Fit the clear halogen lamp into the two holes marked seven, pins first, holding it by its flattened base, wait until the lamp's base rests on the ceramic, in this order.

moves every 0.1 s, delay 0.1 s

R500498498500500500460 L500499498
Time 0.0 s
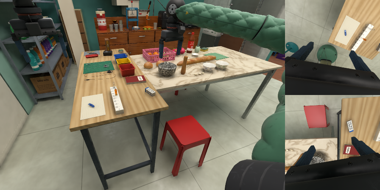C535 R540562431500600500412500452110e641530358 L412545373500600500588500548110e341507269

R497499498500501500460
R494501498499504499460
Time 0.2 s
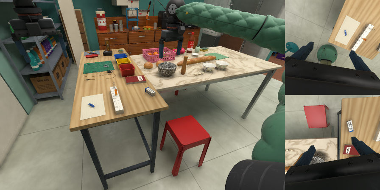C535 R540562431500600500412500452104e641530358 L412545373500600500588500548110e341507269

R487504498498508499460 L499498499
R480507497497513499460
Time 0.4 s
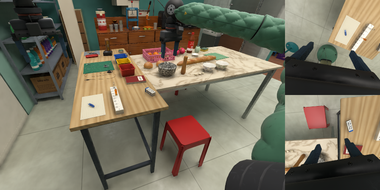C535 R538562431501600499411500455070e640529359 L412545373500600500588500548110e341507269

R471511496496519498460
R463515495494525498474e468488521
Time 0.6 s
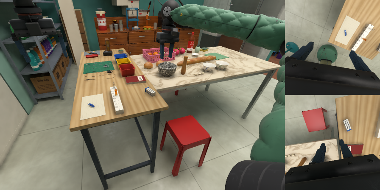C535 R533565430501600496406500465031e637528361 L412545373500600500588500548110e341507269

R456519494493529499500e464488523
R452521494492531500500e461491524
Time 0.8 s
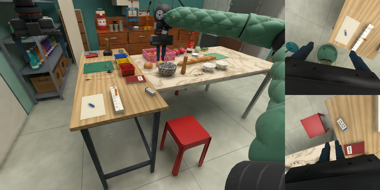C535 R525569429502600491401500485016e631526365 L412545373500600500588500548110e341507269

R449522493491533501500e462495523
R449523494491534502500e463499522 L500499498
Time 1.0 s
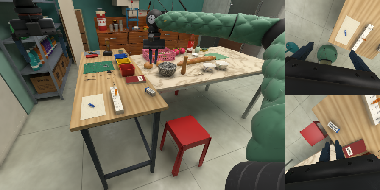C535 R514574428499599485400500508016e624523369 L412545373500600500588500548110e341507269

R448523494492534503500e465501520
R448523495493533504500e468504518
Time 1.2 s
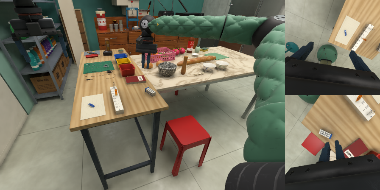C535 R503579427493598479406501533016e618523373 L412545373500600500588500548110e341507269

R447524494493534505500e470507517
R448524495494533506500e474509515
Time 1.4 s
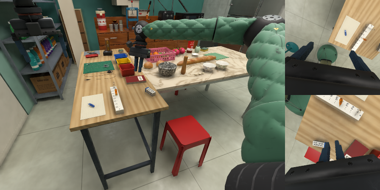C535 R492584427485596477416501555016e612523376 L412545373500600500587500548110e341507269

R450526496494533507500e477510513
R455526497495531507500e480509511
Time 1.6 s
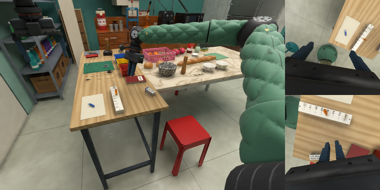C535 R481590426476594477433501574016e607524379 L412545373500600500588500548110e341507269

R464522497497525507500
R473519497499520506500
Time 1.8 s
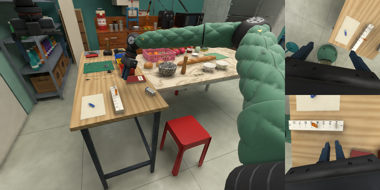C535 R472596425467592479450501587016e604525381 L412545373500600500588500548110e341507269

R483514497499515504500
R489509498500510503500
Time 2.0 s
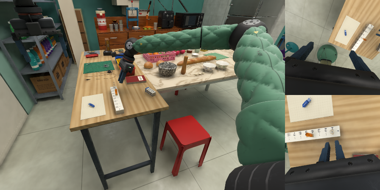C535 R467600425461591483462501593016e602526382 L412545373500600500588500548110e341507269

R495504499500505502500
R498501498
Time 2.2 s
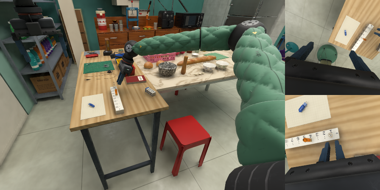C535 R465602425459590486468500595016e602527382 L412545373500600500588500548110e341507269

hold
hold
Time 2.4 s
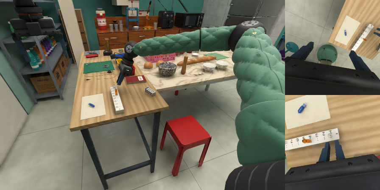C535 R465603425458590486469501595016e602527382 L412545373500600500588500548110e341507269

R500498499
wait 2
R500497498
hold
R500497498
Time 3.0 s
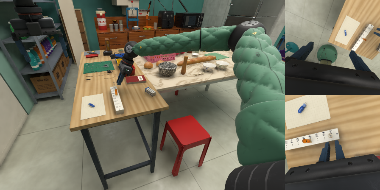C535 R465602425458590486468500595016e602527382 L412545373500600500588500548110e341507269

hold
hold
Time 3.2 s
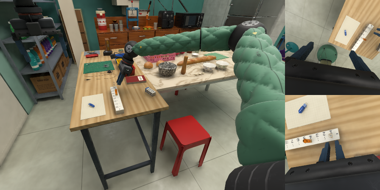C535 R465602425458590486468500595016e602527382 L412545373500600500588500548110e341507269

R498502498
R496506498
R494510497501500500500
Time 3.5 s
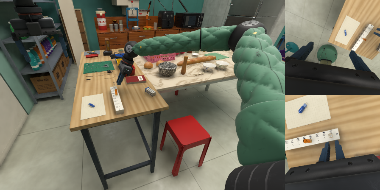C535 R465603425458590486468500595016e602527382 L412545373500600500588500548110e341507269

R493512496
R494511496e487504506
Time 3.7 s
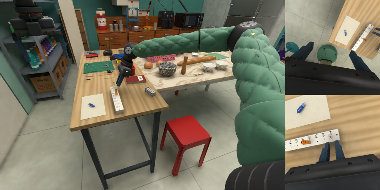C535 R463605424458590486468500595016e601528383 L412545373500600500588500548110e341507269

R496508497
R498503498
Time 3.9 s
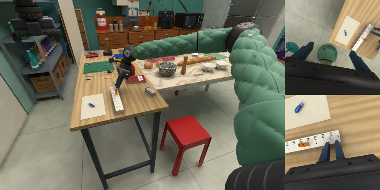C535 R462608424458590486468500595016e599529383 L412545373500600500588500548110e341507269

hold
hold
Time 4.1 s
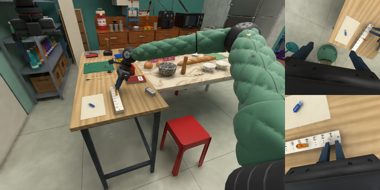C535 R462609423458590486468500595016e599529384 L412545373500600500588500548110e341507269

R499498499500501500497
hold
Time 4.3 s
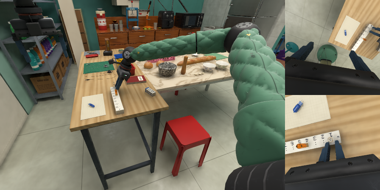C535 R462609423458590486468500595016e599529384 L412545373500600500588500548110e341507269

R499498499500500500497
hold
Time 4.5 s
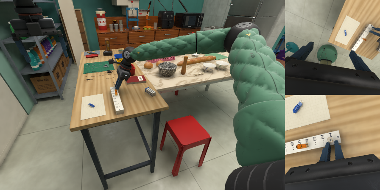C535 R461609424458590486469500595010e599529384 L412545373500600500588500548110e341507269

R500499499500500500497
hold
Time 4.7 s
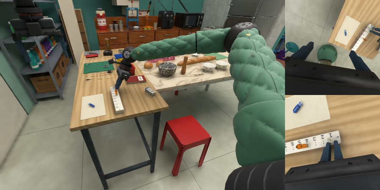C535 R461609424458590486469500595004e599529384 L412545373500600500588500548110e341507269

R500499499500500500497
hold
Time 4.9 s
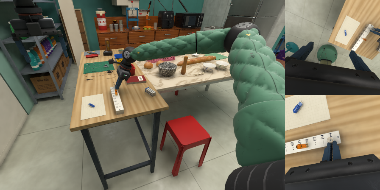C535 R462609424458590486469500595002e599529384 L412545373500600500588500548110e341507269

hold
R500497499
R500496499
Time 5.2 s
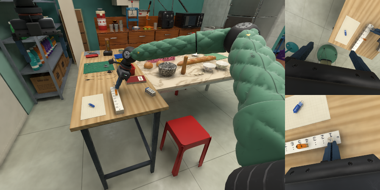C535 R462609424458590486469500595002e599529384 L412545373500600500588500548110e341507270

R500494499501500500507
R500493499
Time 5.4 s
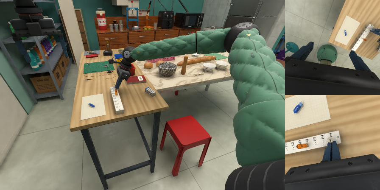C535 R462609424458590486469500595002e599529384 L412545373500600500588500548110e341507269

R500491499
R501491498
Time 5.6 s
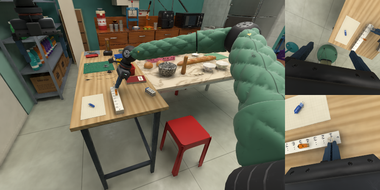C535 R462608424458590486469500595002e599528383 L413545373500600500588500548110e341507269

R504491495500500500507
R509492491
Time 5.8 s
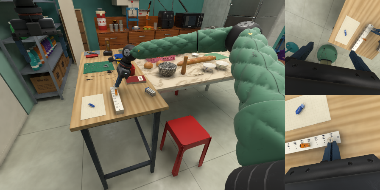C535 R462606423458590486469500595002e599528383 L413545373500600500588500548110e341507269

R515493485
R519495478e516500493
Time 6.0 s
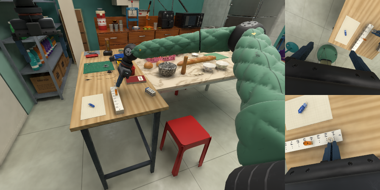C535 R464605421458590487469500595002e602528382 L413545373500600500588500548110e341507269

R520497471e518500492
R519497465e520501491
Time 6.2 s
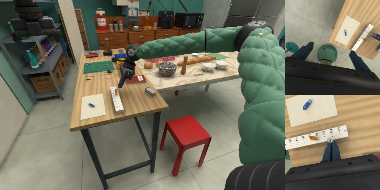C535 R468604416457589487469499595002e606527380 L412545373500600500588500548110e341507269

R515498462e518502492
R511498462e512502494
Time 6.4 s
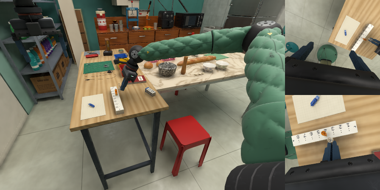C535 R472604409457589487469499595002e612527377 L412545373500600500588500548110e341507269

R507499461e507501496
R503500461e506499497
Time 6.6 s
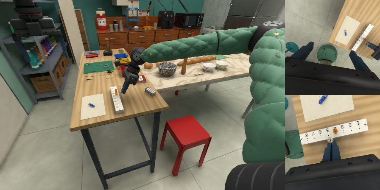C535 R474604401458590487469499595002e616527375 L412545373500600500588500548110e341507269

R499501467
R497501474
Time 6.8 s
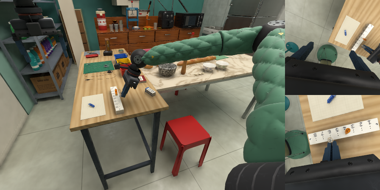C535 R475604393458590487469499595002e618526374 L412545373500600500588500548110e341507270

R496502482
R497503489
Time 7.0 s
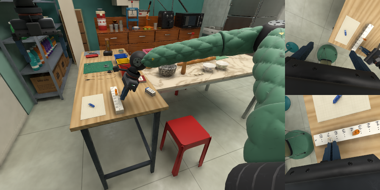C535 R474605389458590487469500595002e619526374 L412545373500600500588500548110e341507270

R498502494
hold
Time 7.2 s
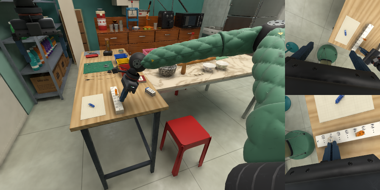C535 R474606387458590486469500595002e618526374 L412545373500600500588500548110e341507270

hold
R500498499
hold
R500500499
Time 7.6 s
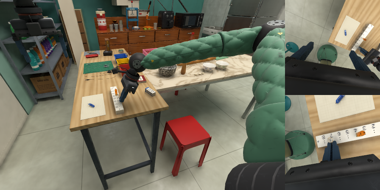C535 R474606387458590486469500595002e618526374 L412545373500600500588500548110e341507270

hold
R500501499
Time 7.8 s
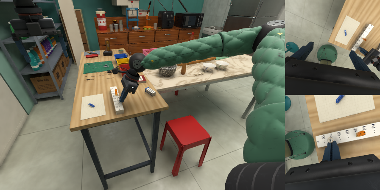C535 R474607387458590486469500595002e618526374 L412545373500600500588500548110e341507270

R500501499
R500501499
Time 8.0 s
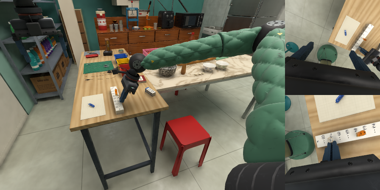C535 R474607387458590486469500595002e618527374 L412545373500600500588500548110e341507270

R500501498
hold
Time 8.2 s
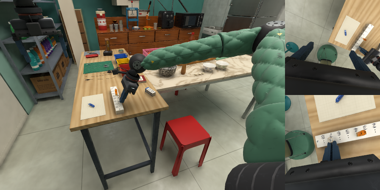C535 R474607387458589486469500595002e618527374 L412545373500600500588500548110e341507270

R500500499
hold
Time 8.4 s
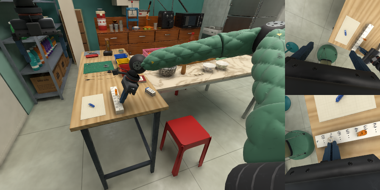C535 R474608387458589486469500595002e618527374 L412545373500600500588500548110e341507270

hold
R500500499
R499501499
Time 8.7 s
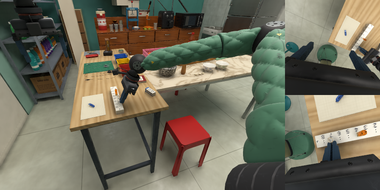C535 R474608387458589486469500595002e618527374 L412545373500600500588500548110e341507270

R499502499
R500502499
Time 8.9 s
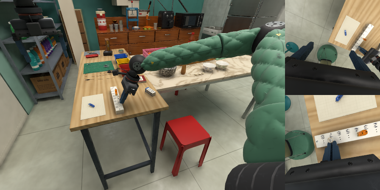C535 R474609387458590486469500595002e618527374 L412545373500600500588500548110e341507270

hold
hold
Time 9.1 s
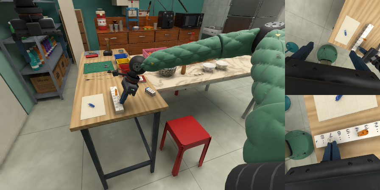C535 R474609387458589486469500595002e618528375 L412545373500600500588500548110e341507270

hold
R500499499500500500514
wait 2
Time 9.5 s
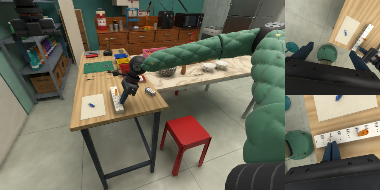C535 R474609387457589486469500595002e618528375 L412545373500600500588500548110e341507270

hold
hold
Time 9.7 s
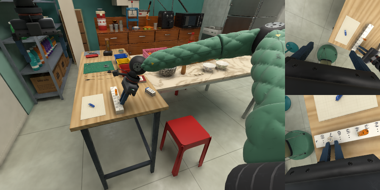C535 R474609387457589486469500595016e618528375 L412545373500600500588500548110e341507270

hold
R501494499
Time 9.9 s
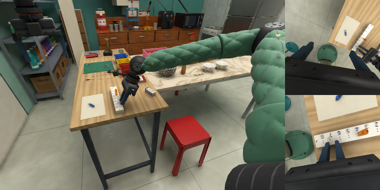C535 R474609387457589486469500595016e618528375 L412545373500600500588500548110e341507270

R504487500
R507476501e504495496
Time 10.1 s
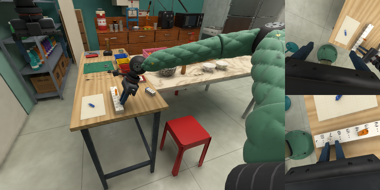C535 R474609387458589486469500595016e618528374 L412545373500600500588500548110e341507270

R511464502e507493493
R511455503500500499538e509491492
